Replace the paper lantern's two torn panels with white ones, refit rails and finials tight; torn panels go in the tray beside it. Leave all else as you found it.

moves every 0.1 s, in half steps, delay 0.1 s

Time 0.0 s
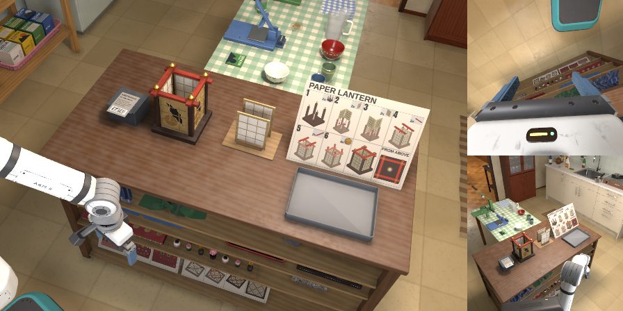C550 R439772396500600500423500564110e362661390

hold
B501500498
B502500493
B504500485
B507500475
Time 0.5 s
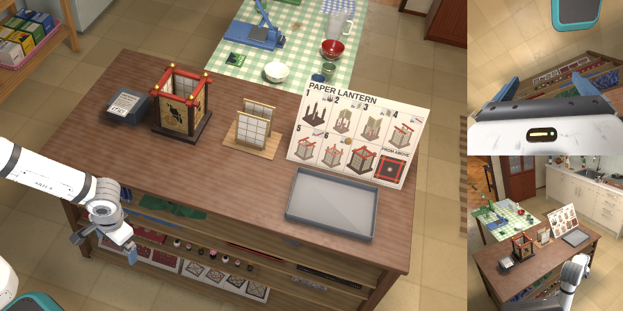C550 R439772397500600500423500564110e362661390

R501500498 B509500465
B512499455
B514499445
R499500497 B517498435
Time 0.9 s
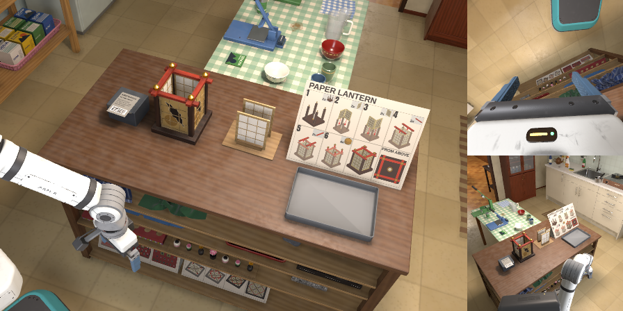C550 R443772391500600500427500569110e365661390

B518498426
B521497418
B522497413
B523496406
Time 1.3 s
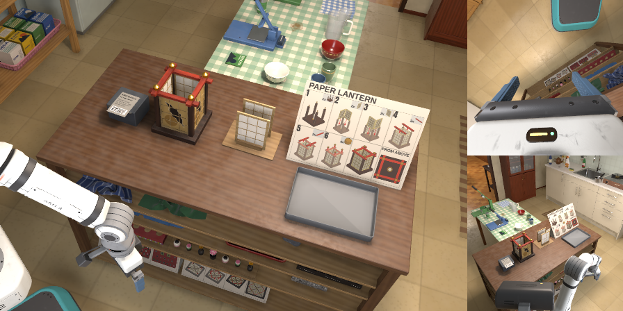C550 R449772378500600500438500579110e371661389

B524495401
B526493397
R502502497 B527493396
R501500498 B527492395
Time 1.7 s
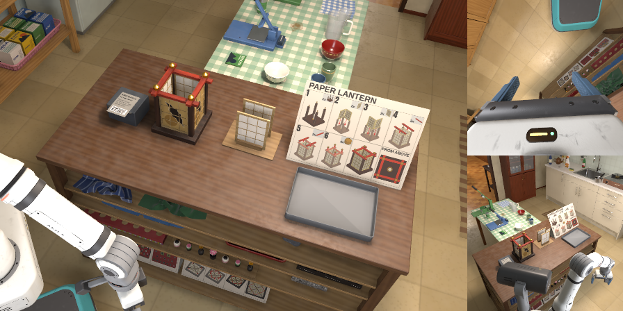C550 R453773357500600500457500591110e379661385

B529489395
B531488396
B529491399
B530489398
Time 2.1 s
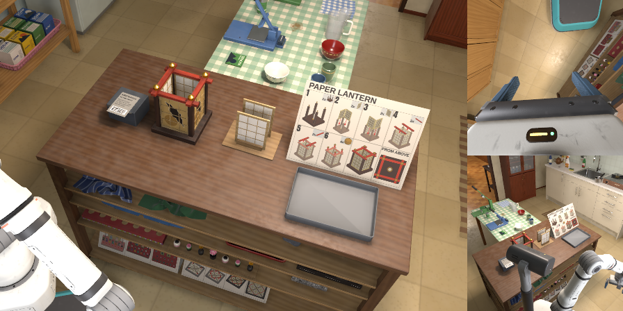C550 R451773331499600501484499599110e388661378

B535483408
B530489415
B527490415
B527484423
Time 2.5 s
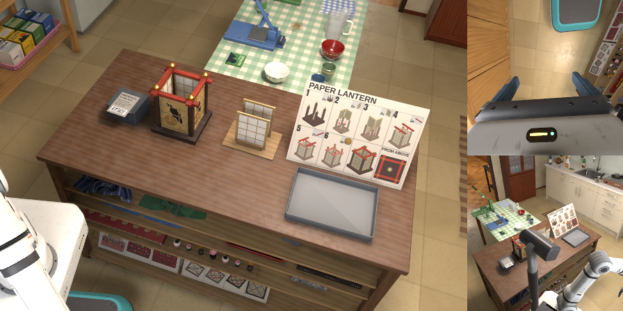C550 R442772307500600500511500599110e394661369

B524484421
B520486418
B523481425
B522479430
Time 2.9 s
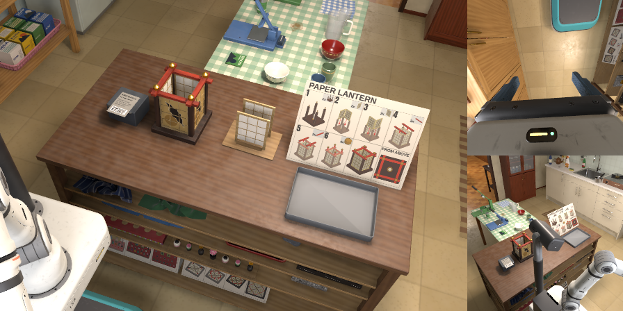C550 R431771290500600499533500594110e399661361

B518483435
B518480441
R501500498 B518477452
B515479455
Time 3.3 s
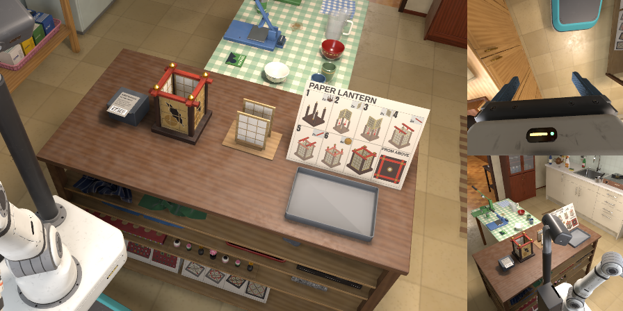C550 R420772276500600500550500586110e401660352

R499494509 B515479459
B515476468
B512477474
B511477480
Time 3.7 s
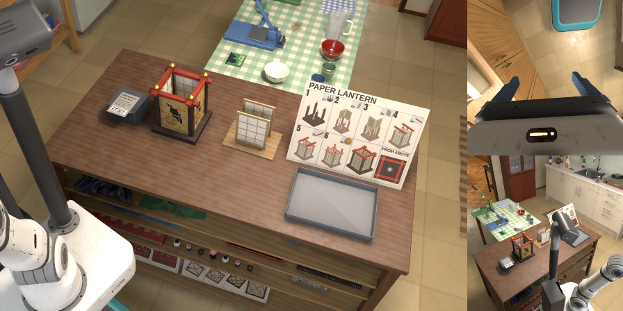C550 R411773269500600501560499580110e401660347

B510476487
B508476495
R503502499 B506476501
B505476506
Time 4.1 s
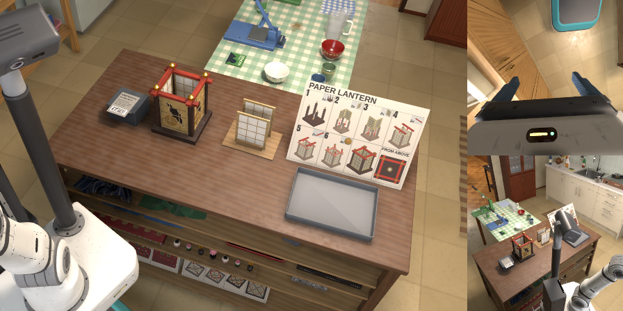C550 R409772268500600500563500578110e401661345

B506476512
B508476521
R502498501 B509476532
B510477545
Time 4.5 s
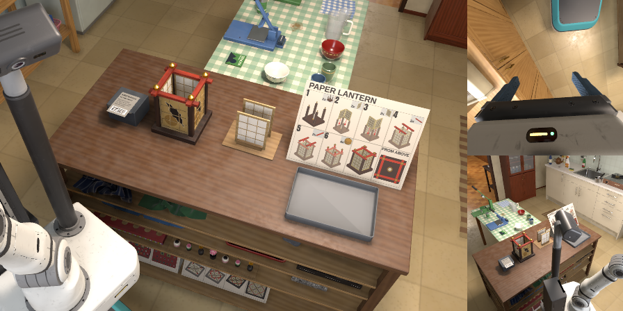C550 R411772267500600500562500578110e403661345

R502500501 B511477555
B513477566
B514478577
R502500501 B515478588
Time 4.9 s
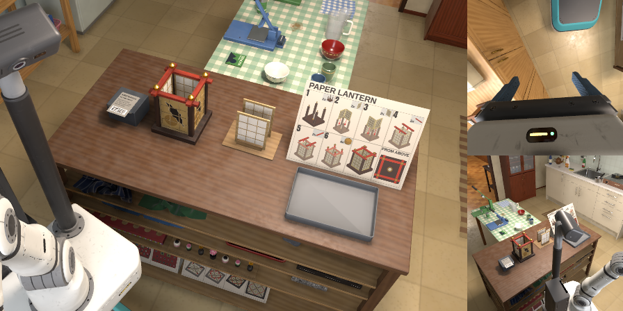C550 R422772268500600500557500582110e407661344

R502500501 B516479597
B517480605
R503500499 B519481614
R503500502500498500500 B519481621
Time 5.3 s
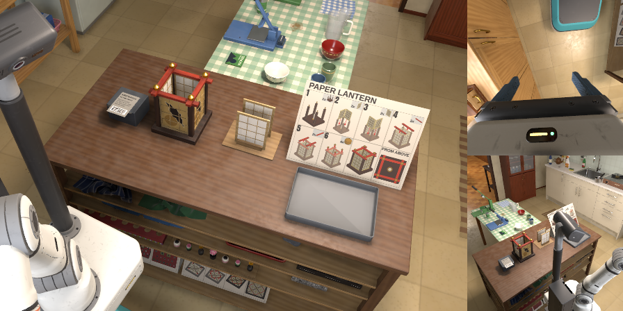C550 R442772271500600500544500590110e416661344

B521482628
B521483636
B521484644
B523487650
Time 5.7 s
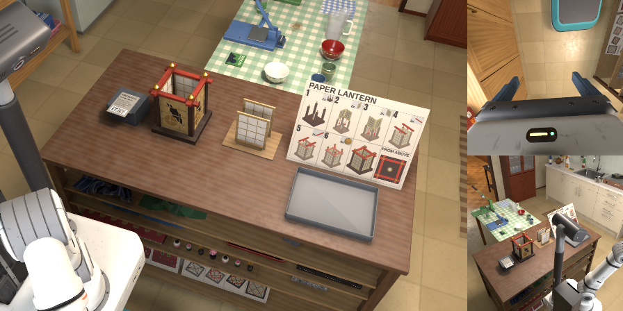C550 R467772279500600500526500597110e428661347

R505500503 B523488655
B519486655
B518489655
B520495646
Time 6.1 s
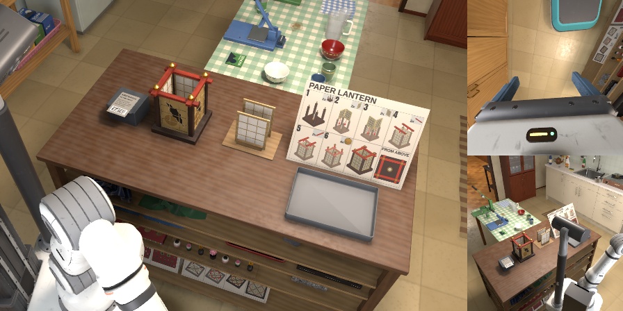C550 R499773298500600501499499600110e443661353

B518494646
B517494646
B521501631
B520501628
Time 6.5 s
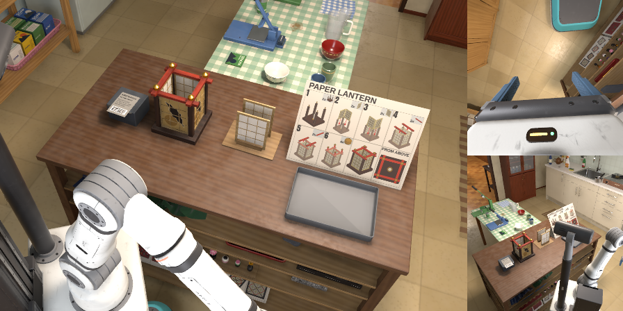C550 R526772329500600501470499596110e457661365

B517498627
B522505617
B522507611
R501500506 B518501606
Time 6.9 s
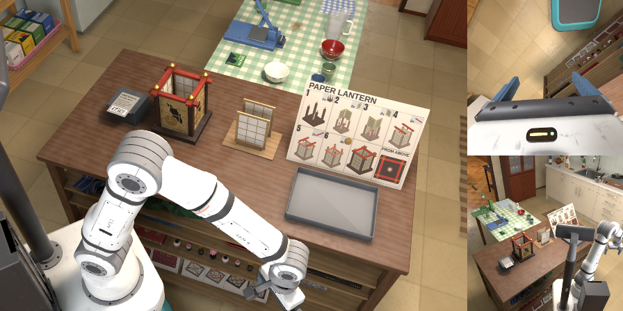C550 R543772367500600500446500584110e466661381

B520506604
B520511592
B517506587
B518508586
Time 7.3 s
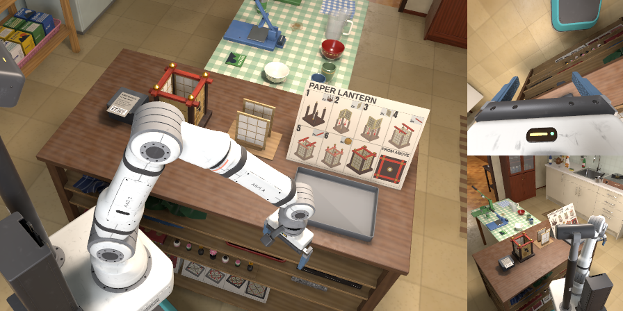C550 R549773401500600499426500567110e471661395

B519513569
R497500517 B513508560
B512509559
B511513549
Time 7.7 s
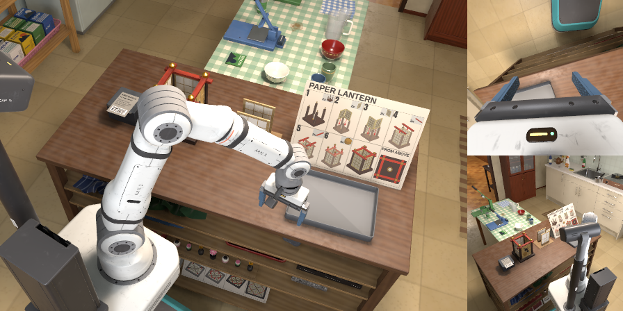C550 R549772429500600500414499550110e474661410

B508512550
R501500494500502500500 B506513549
B506515542
B505515535
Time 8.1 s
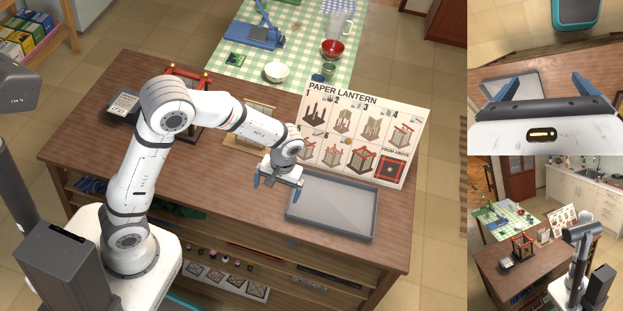C550 R546772447500600500408500540110e473661419

R501500498 B503515532
B503517524
B502517517
R501500498 B500517511
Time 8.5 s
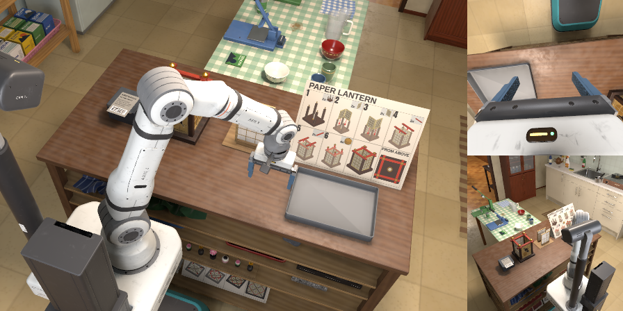C550 R543772458500600500406500533110e473660424

hold
hold
R499500502
hold
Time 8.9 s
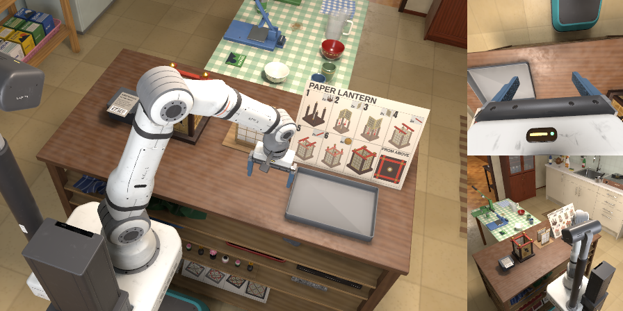C550 R543772458500600500405500533110e473660425

hold
R493484507500502500460 B500500500
R486468519500510500460
R467450541500532500460
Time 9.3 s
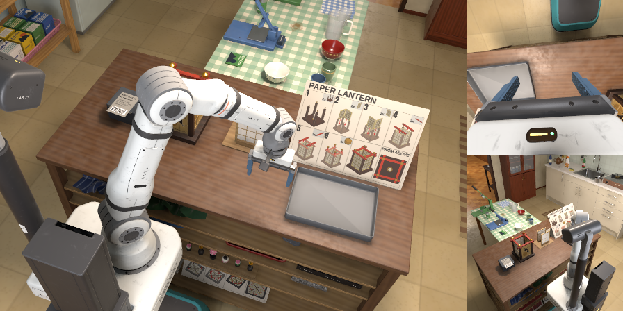C550 R542771459500600500406500534110e472660425

R450442561500558500460
R435440577500584500460
R426440588500600500460
R423444593502608501460
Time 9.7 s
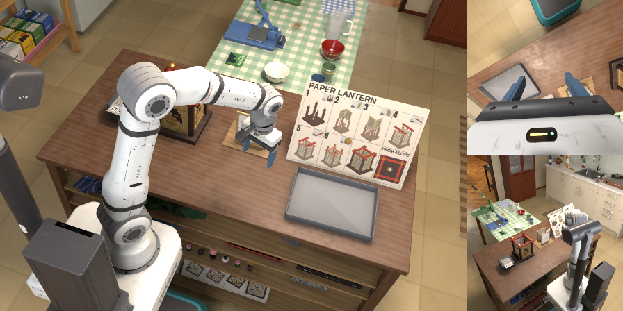C550 R531759472500600499430501571077e463658424

R421446597502610501468
R421450597502612501500
R421452600502612501500
R421456600502612501500
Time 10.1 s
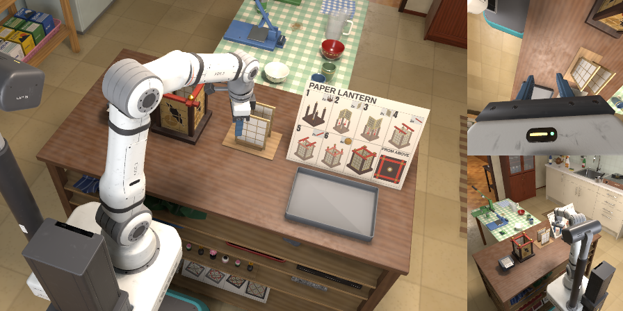C550 R515748491500600499500501600041e457657425

R419458600502612501500
R419460600502612501500
R418462602502610501500
R419466603502610501500
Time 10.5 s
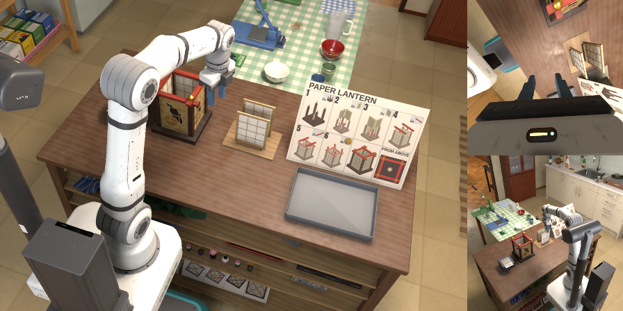C550 R499740511501600500570500571040e454658430

R418470605502608501500
R419478603502592501500
R421488597502570501500
R437504579502540501500
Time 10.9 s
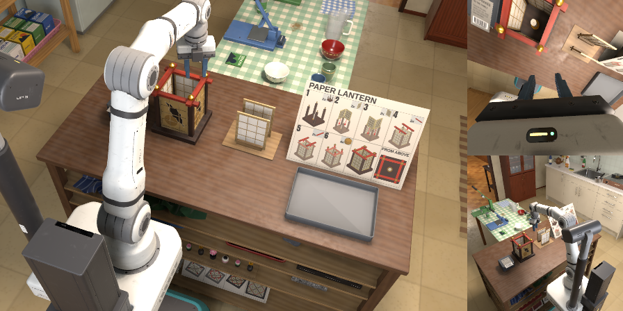C550 R482734532500600500599500511040e453661442

R455518557502516501500
R477536530
R491544511
R499538502
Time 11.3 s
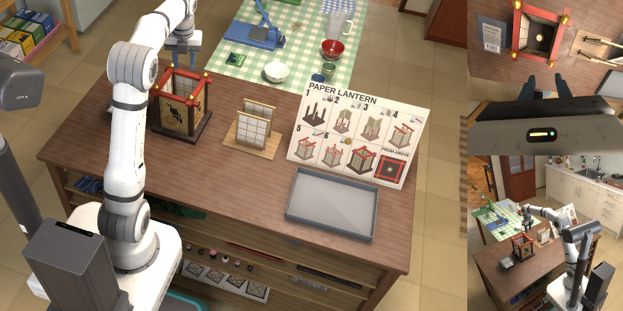C550 R474739542500600500600500499040e452664451

R501522498
R501510498
R500504500
R500500500
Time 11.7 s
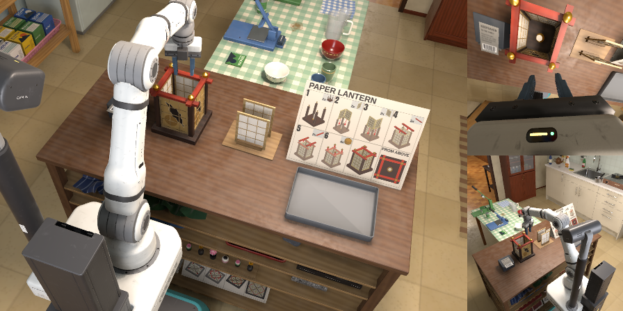C550 R474743542500600500600500499040e452665452

hold
hold
R507514497500502500500
R516530493500504500500
R526544488500506500500
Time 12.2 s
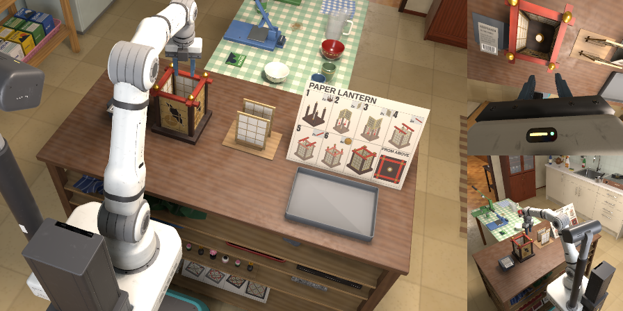C550 R474745541500600500600500498040e452665452

R530548486500506500500
R522552490500506500500
R509550496
R500536500
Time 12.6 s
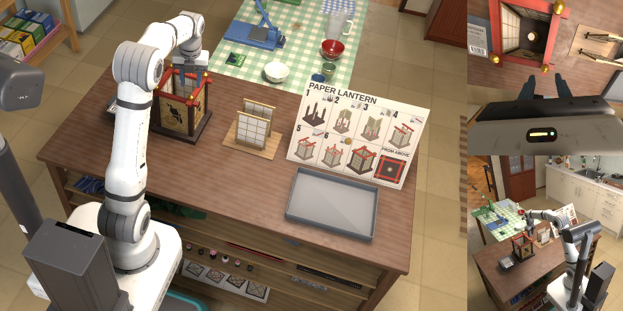C550 R479755539500600500600500494040e455665453

R498520499
R500508500
hold
hold
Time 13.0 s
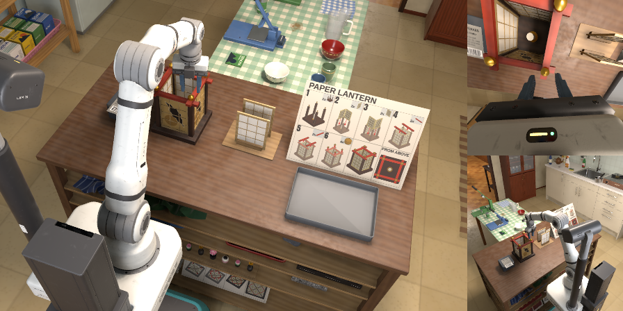C550 R479759539500600500600500494040e455666455

hold
R500512500
R500528500
R500540500
R500542500
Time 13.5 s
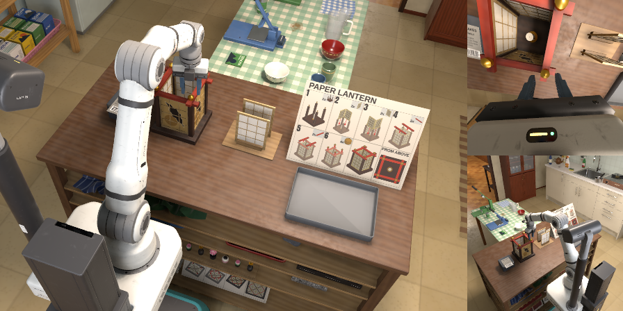C550 R479763539500600500600500494040e455667456

R500530500
R500518500
R500508500
hold
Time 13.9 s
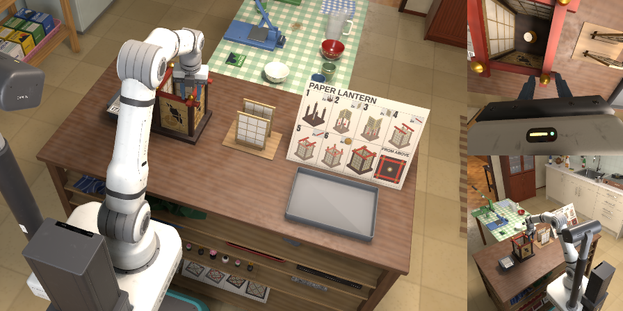C550 R479768539500600500600500494040e456668458

hold
R500498500500500500460
hold
hold
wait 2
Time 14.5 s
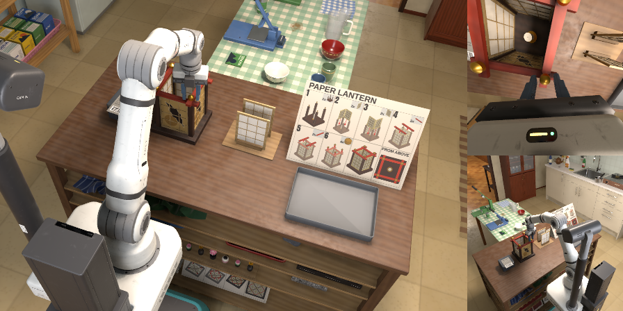C550 R479769540500600500600500494030e456668458

R501500498
hold
hold
R501500498500470500500
R501500498500438500500
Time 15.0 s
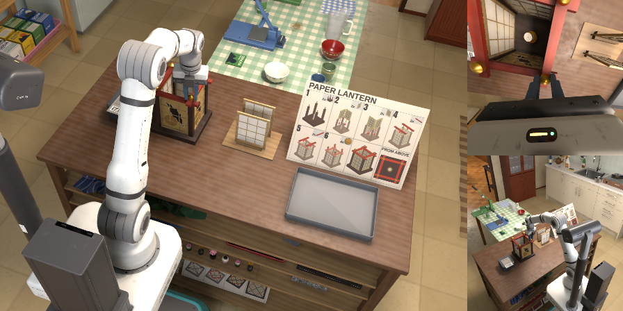C550 R479769540500600500600500494020e456668458

R501500498500404500500
R501500498500386500500
R501500498500374500500
R501500498500372500500
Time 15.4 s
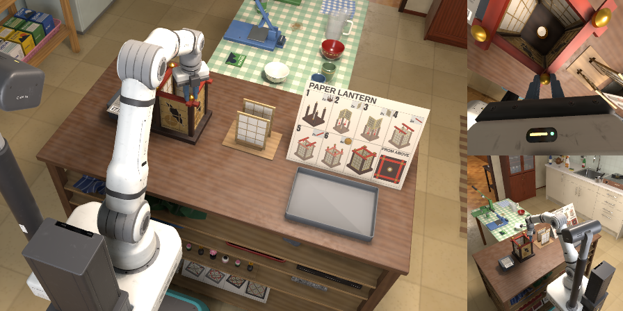C550 R479769540500600500587500550020e456668458

R501500498500372500500
R501500498501374498500
R501500498501374498500
R501500498501372498500
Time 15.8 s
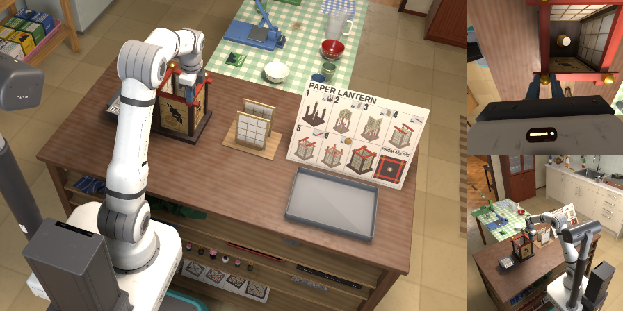C550 R479769540499600500516500599020e456668458

R501500498500372500500
R500500500500374500500
R500500500500374500500
R500500500500374500500
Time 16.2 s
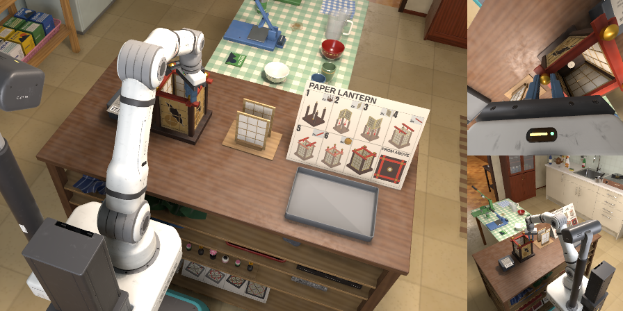C550 R479768539500600500434500575020e456668458

R500500500500372500500
R500500500501372498500
R500500500501374498500
R500500500500374500500
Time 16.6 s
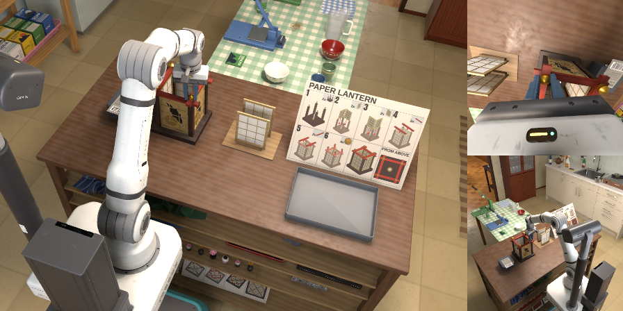C550 R479768539500600500400500496020e456668458

R500500500500374500500
R500500500501372498500
R500500500501372498500
R500500500500374500500
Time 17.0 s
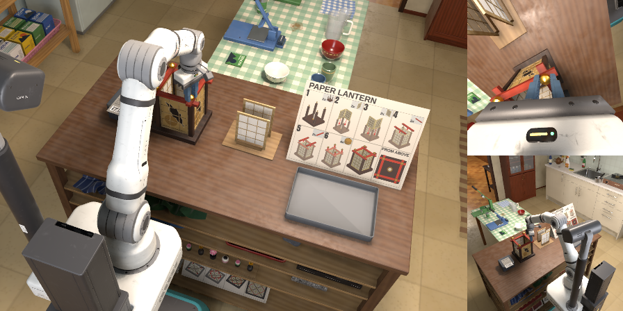C550 R479768539500600500440500420020e456668458

R500500500500374500500
R500500500500374500500
R500500500500372500500
R500500500500376500500
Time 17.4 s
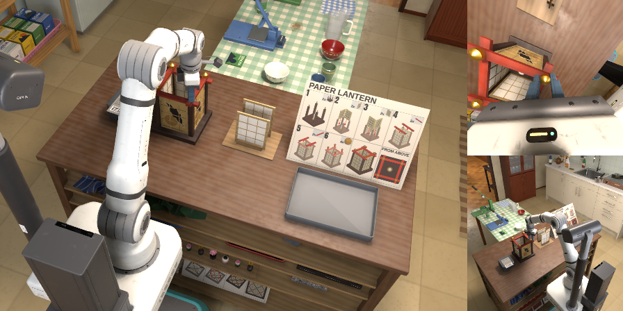C550 R479768540500600500524500403020e456668458

R500500500500394500500
R500500500500416500500
R500500500502450501500
hold
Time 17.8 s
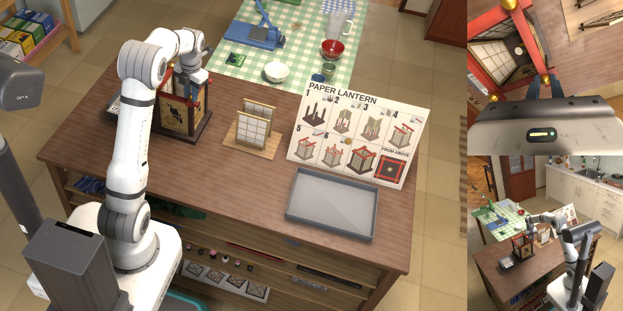C550 R479768540500600499584500445020e456668459

hold
hold
R501500498500528500511
R501500498500558500500
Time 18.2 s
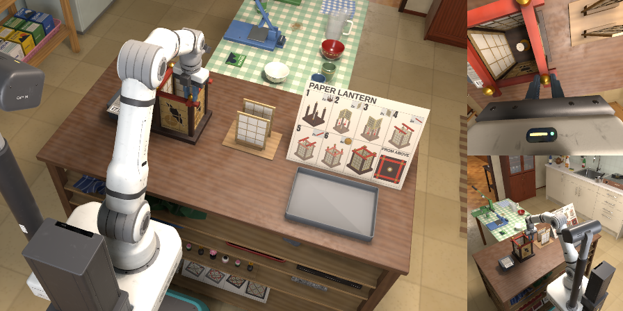C550 R479768540500600500588500453020e456668458

R501500498500592500500
R500500500500612500500
R500500500500624500500
R500500500500626500500
